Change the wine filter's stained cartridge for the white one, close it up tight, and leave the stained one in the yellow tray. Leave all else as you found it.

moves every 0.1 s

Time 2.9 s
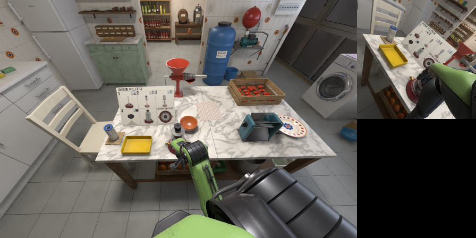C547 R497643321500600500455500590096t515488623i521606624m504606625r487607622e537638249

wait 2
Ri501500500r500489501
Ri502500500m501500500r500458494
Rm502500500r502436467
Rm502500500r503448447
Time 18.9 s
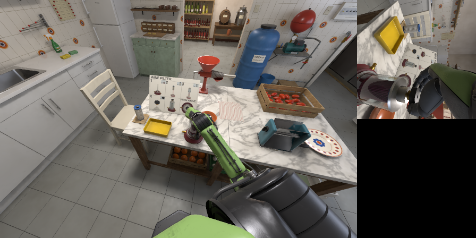C547 R526637383547564560422499562037t515521624i524573625m506573626r490541559e562628284

R500497506481531520500t500496500i500503500m500503499
R500496507480541528500t500496500i500503500
R502496506484545530500i500502500m500503500r500500501
R505496504490547530500t500499500m500502500r500500503
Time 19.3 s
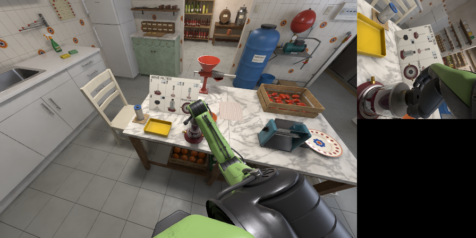C547 R526637383539591516465499594044t515517624i524576625m506576625r490541560e552624298

R506497503495549530500i500501500r500500505
R506498501501550530500r500500505
R506499499507549530500t500505500i500496500m500496500r500500504
R506500497515545531500m500495500
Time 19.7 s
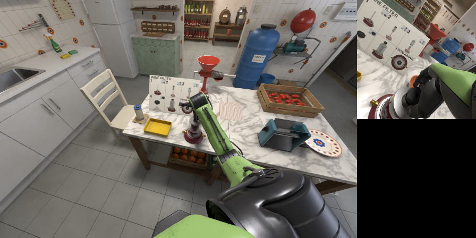C547 R526636383498600501536499593044t515517624i524576625m506576625r490540565e552621302

R506501496519539531500t500505500i500495500m500495500
R504501496513524521500t500504500i500496500m501500500
R502500498505509508500i500499500m500498500
Rt501510498i499496499m500496498r500500498
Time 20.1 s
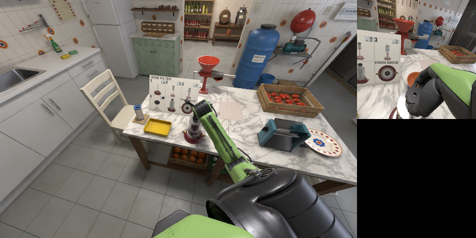C547 R527636383474593524568500573038t515521625i524573625m506573625r490540566e559623296

R499499501500500500500t502516496i499493498m500492497r500500497
R499499501499498498500t502517496i499492499
R497498502491486487500t503517496i499491498m500492498r500500497
R496497504484471476500r500500497
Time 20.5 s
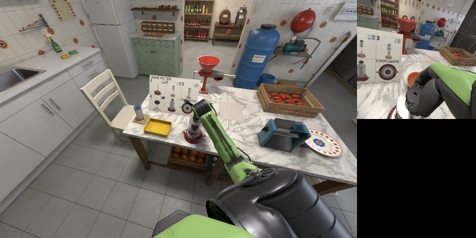C547 R527636383479596518562499578035t515522624i524572625m506572625r490540563e557623298

R494498505484459470500i499491498
R493499502489453469500t501517496r500500497
R494499499495451470500
R494501498500450470500
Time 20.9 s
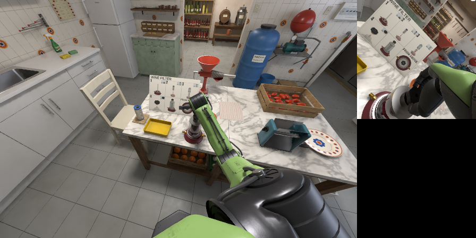C547 R526636384520598501502499600035t516522624i524572625m506571625r490541559e551621302

R495502496506451469500r500501497
R496503494512452469500
R498504493518455470500
R499504493521461473500t500513497i499494499m500495498
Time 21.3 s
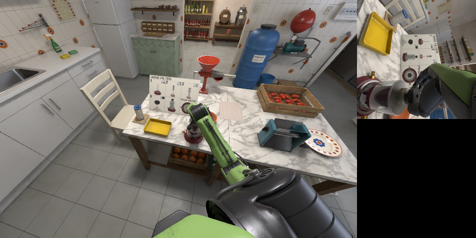C547 R526636383548578541437499577035t516522624i524572625m506571625r490541557e557627291

R499503495515475483500t500504500i500498500m500498500r500500501
R499501498505492495500t500499500i500501500m500501500
R499499502491513509500t500498500i500502500m500501499
R500498505481531520500t500497500i500503500m500503499
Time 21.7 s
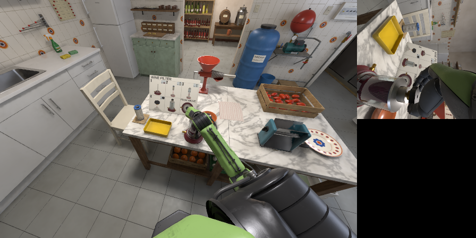C547 R526636383548569554426499568039t515520624i524574625m506574626r490541557e560628287

R501496507479541528500t500497500i500503500m500503500
R502496507484545530500t500497500i500501500
R505496505490547530500i500501500m500502500r500499504
R506497502495549530500r500499506
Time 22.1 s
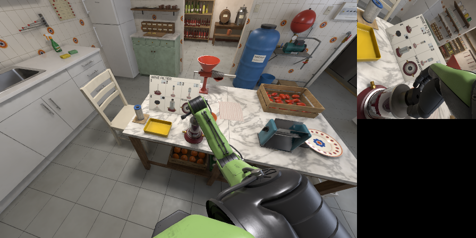C547 R526636384530595507482499598044t515517624i524576625m506576626r490541558e551622300

R506498501501550530500i500501500
R506499499507549530500t500505500i500497500m500495500r500500505
R506500497515546531500i500496500
R506501496519539531500t500505500m500495500
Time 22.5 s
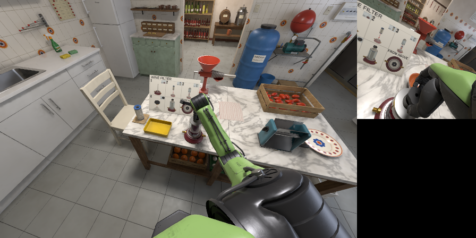C547 R527636383488599509551499586040t515519624i524574625m506574625r490540565e555622300

R504501496513523520500t500505500i500496501m500499500
R501500498503506505500t500503499i500499500m500498499
R497499503492487488500t501509498i499496499m500496498r500500499
R495499505484472476500t501515497i499493498m500492498r500500497
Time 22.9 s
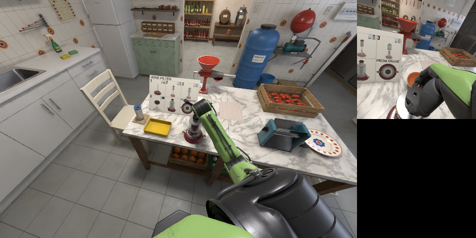C547 R527636383480596517561499579036t515521624i524573625m506573625r490541566e557622298

R494498504485460471500t501517496i499492498
R494499502489454470500i499492498m500492498r500500497
R494500500495451469500t502517496i499492499r500500497
R494501498500450469500
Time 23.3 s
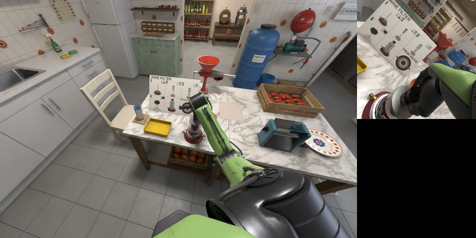C547 R526636384520598501502499600035t516522624i523572625m506571625r490541562e551621302

R495502496506451469500t501517496r500500497
R496503494512452469500t500514497i500493499m500494498r500501497
R498504493518455470500t500513497i500494499
R499504493521461473500t500509499i500496500m500496499
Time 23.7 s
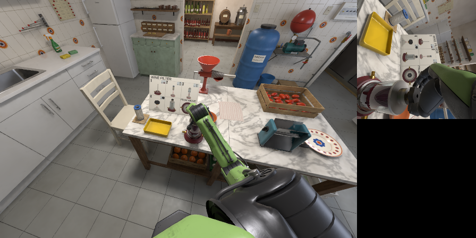C547 R526636383548578541437499577035t515522624i524572625m506572626r490541558e557627291

R499503495515475483500t500503500i499498500m500498500r500499501
R499501498505492495500t500499500i499500500m500500499
R499499503491513509500t500498500i499501500m500501499
R500497506481531520500t500497500i500503500m500502499
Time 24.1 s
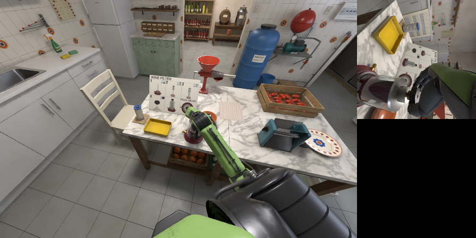C547 R526637383548569554426499568039t515520624i523574625m506574626r490540559e560628287

R501496507480541528500t501497500i500504500m500503500
R502496506484546530500i500502500
R504497504489548531500m500503500r500500501
R505497502495549530500t500499500r500500504
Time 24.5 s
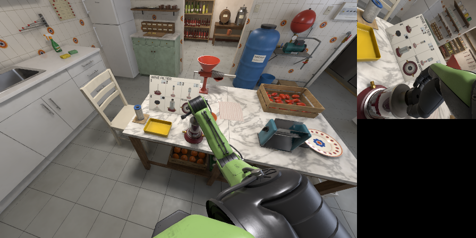C547 R526636383530595506483499598044t516517624i523577625m506577626r490540559e551622301

R506498501502549530500i500501500m500501500r500500505
R506499499507548530500t499505500i501496500m500495500r500500506
R506500497514545531500i501495500
R507501496518540531500m500494500
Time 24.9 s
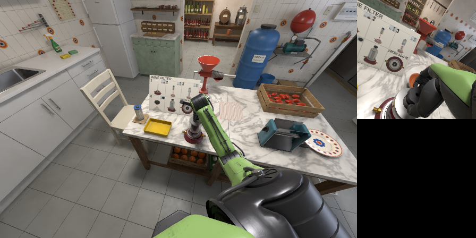C547 R526636383488599509550498586039t515520624i524574625m506575626r490540566e554622300

R505500496514525521500t500501500i500499500m500499500
Rt501506499i499497500m500496499r500500499
Rt502513497i499493499m500495498r500500497
Rt502517496i499491498m500492497
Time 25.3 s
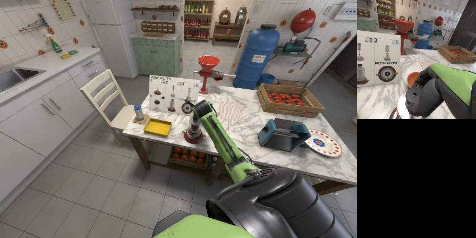C547 R527636383474593525568500573036t515522624i524573626m506572625r490540565e559623296

R499500501498498498500r500500497
R497499503491485487500t502517496i499490498m500491498r500500497
R495498504484471476500t501512498i499493499m500494499
R494498504484460470500r500500497
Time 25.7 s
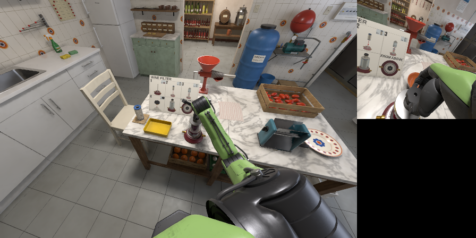C547 R526636384488599509551499586035t515522624i524572625m506572626r490540561e554622301

R493499502489453469500t501513498r500500497
R494500500495450469500t502515497i499492499m500493498
R495501497500450469500t502517496i499491498m500492497r500501497
R495502495506451469500t501518496
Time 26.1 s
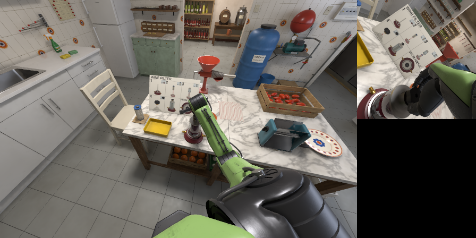C547 R526636384530595506483499599035t516522624i524572626m506571626r490541558e551622301

R496504494512453469500t500517496
R498504493518456470500i499492498m500493497r500501499
R499505493521461473500t500513497i499494499m500494498
R500504495515475483500t500504499i500498500m500498499
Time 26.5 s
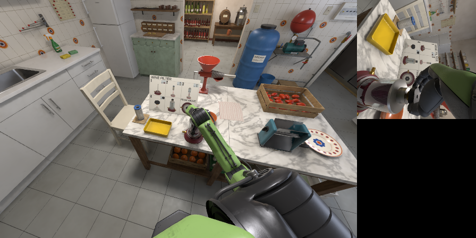C547 R526636383548570553427499568035t515521624i524572625m506572626r490542556e560627287

R500502498505492494500t500499500i500501500m500501500r500499501
R500499503491513509500t500497500i500502500m500502500
R500498506481531520500t500496500i500503500m500503500
R502497507480541527500t500495500i500504500m500504500r500500501
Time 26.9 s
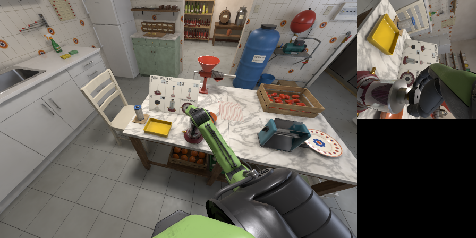C547 R526636383548578541437499577041t516519624i524574625m506575626r490541557e556627291

R503496507484545530500t500497500i500503500m500503499r500499504
R504496505490547531500r500499506
R505496503496549530500r500499506
R506498501501549530500r500500505
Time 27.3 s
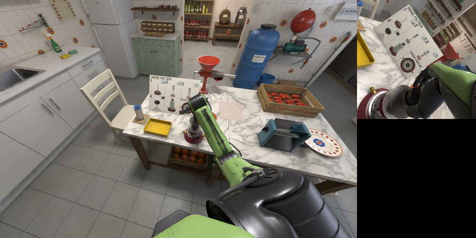C547 R526636384520598501500499600046t515516624i524577625m506578625r490540563e550621302

R506499499507549530500t500505500i500496500m500496500
R506501497514546531500i500495500m500495500r500500502
R507501495519540531500
R504500496513523520500t499504500i500495500m500495500
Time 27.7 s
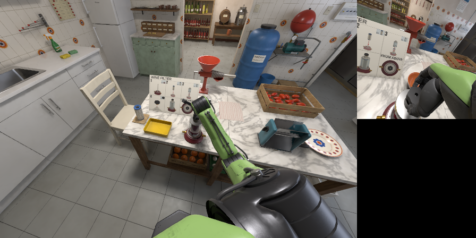C547 R527636383479596518562499578038t516520624i524573625m506574625r490540566e557623297

R501499499503505505500t500501500i500499500m500499500
R497499503492487488500t500506499i499497499m500497499r500500499
R495499504484472476500t501512497i499495499m500495498r500500497
R494498503485460471500i499495499
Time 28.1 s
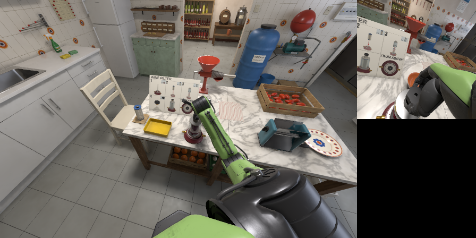C547 R527636384488599509551499586036t516522624i524572625m506573625r490540565e554622300

R494499502489454470500t500512498i499494500m500494499r500500497
R495499500495451470500t500511498i499494499r500500497
R495500498500450469500t499512498m500493498
R496502495506450469500t499514497i499494499r500500497
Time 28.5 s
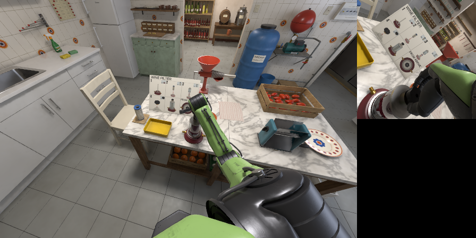C547 R526636384530595506484499599035t517522624i524571625m506572626r490540561e551622301

R497503494512452469500t498516496i499493499m500493497r500501497
R499504493518455470500t498517496m500492497
R500505493521461473500t498513497i500494499m500494498
R500504495516475483500t499504500i500498500m500498500r500499501
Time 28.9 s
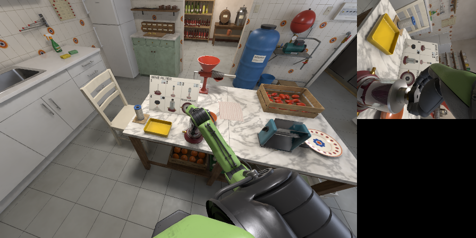C547 R526636383549570552427500568035t517522624i524571625m506572625r490541558e560627287

R500502499506492495500t500499500i500501500m500501500
R500499503492513509500t500497500i500502500m500501500
R500498506481530520500t500496500i499503500m500503499
R501497507479541527500t500496500i499503500m500503500
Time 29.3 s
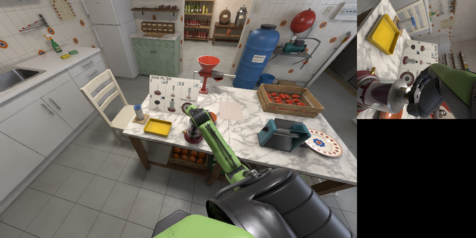C547 R526636383548577541436499577040t517519624i524574625m507574626r490540559e556627291

R503497506483546530500
R505496504490548531500t499498500i500502500m500502500r500500503
R506497503496549530500r500500505
R506498501502549530500t499500500r500500505
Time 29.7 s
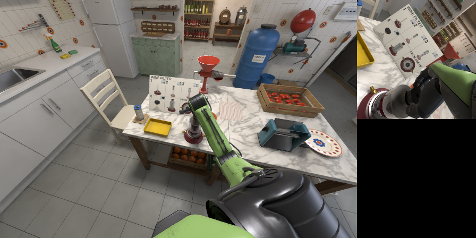C547 R526636384520598500501499600046t516516624i523577625m507577626r490540562e550621302

R506499499507548530500t499505500i501496500m500495500r500500504
R506500497514545531500i500495500
R506501496519540531500t499505500i500495500m500495500
R504501496514524521500t499504500i500495500m500499500
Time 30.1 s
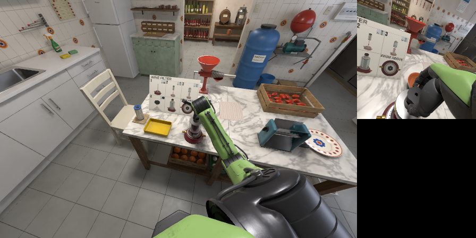C547 R527636383479596518562499578038t515520624i524573625m507574626r490540566e557623297

R502500498505509508500t500503499i500498499m500497499
Rt501510498i499495499m499494498r500501498
Rt502516496i499493498m499491497r500500497
R499499500499497498500t502517497i499492499
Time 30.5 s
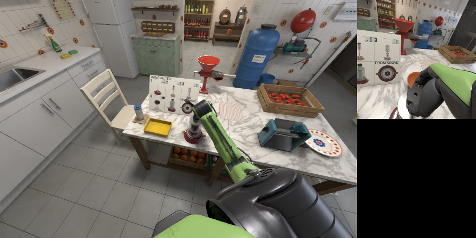C547 R527636383474593524568500573036t515522624i524572625m506572625r490540564e559623296

R498498502492485487500m500491498r500500497
R496497504484471476500t502517497i499492499r500500497
R494497504484460470500t500517496i499491498
R494498502488454469500r500500497
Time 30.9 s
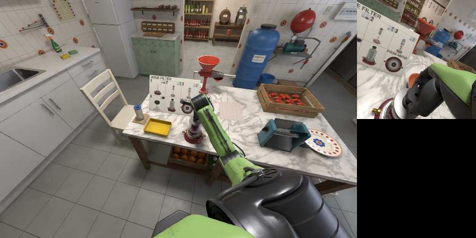C547 R527636384498600502537499593035t516522624i524571625m506572626r490540561e553621302

R495499499495451469500
R495500497500450469500
R495501495506451469500t500517496i499493499m500493497r500501498
R496503494512452469500
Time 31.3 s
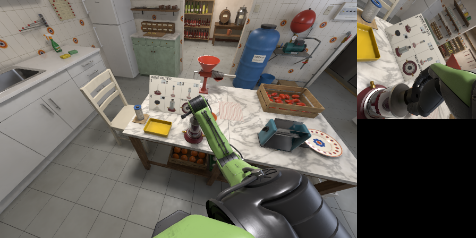C547 R526636383539591515466499594035t517522625i524571625m506571626r490540558e552624298

R498504493518455470500
R499504493521461473500t499513497i499494499m500494498r500501499
R500503495515476483500t499504499i500498499m500498499r500500501
R500501499505492495500t500499500i500501500m500501500
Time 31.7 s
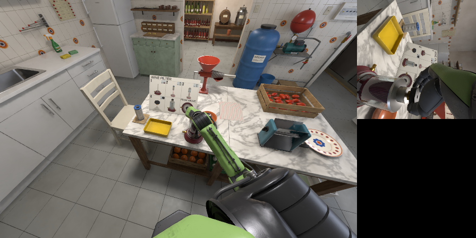C547 R526636383548565560422500563036t517522624i524572625m506573626r490542557e562628285

R500499503491513509500t500497500i500501500m500501500r500499501
R500497506481531520500t500496500i500503500m500503500
R501497507480541527500t500495500i500504500m500504500
R503497507484545530500t499496500i500504500r500499503
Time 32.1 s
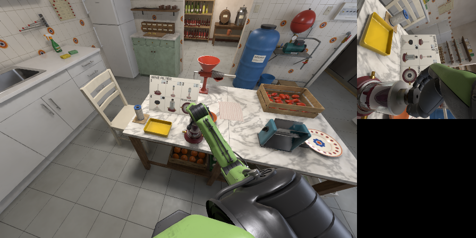C547 R526636383545585527450499586043t517518624i524575625m506576626r490541558e554625295

R505497505490548531500t498498500i500502500m500502499r500499505
R505496502495549530500r500499506
R506498500501549530500r500500505
R506499499508548530500t499505500i500496500m500496500r500501504
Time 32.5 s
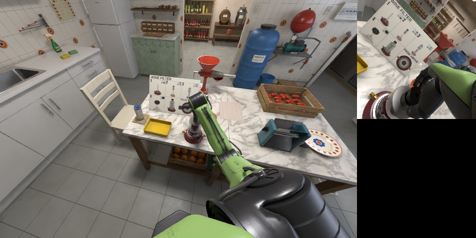C547 R526636383510600499519499598047t515516624i524577625m506578625r490539564e551621303

R506501497515546531500m500495500
R506501496518540531500t500505500i500495500
R504500496513524520500t500505500i500496500m500495500
R501499499503506505500t500501500i500498500m500499500
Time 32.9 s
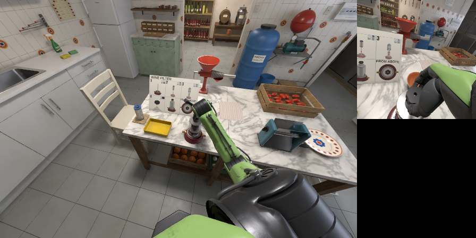C547 R527636383475594523567500574038t515520625i524573625m506573625r490541566e558623296

R497499503492487488500t501506499i499497500m500497499r500500499
R495499504484471476500t501513497i499495499m500495498r500500497
R494499504485460471500t501517496i499492499m500493498
R494499502489454470500t500511498i499495499m500495499r500500497
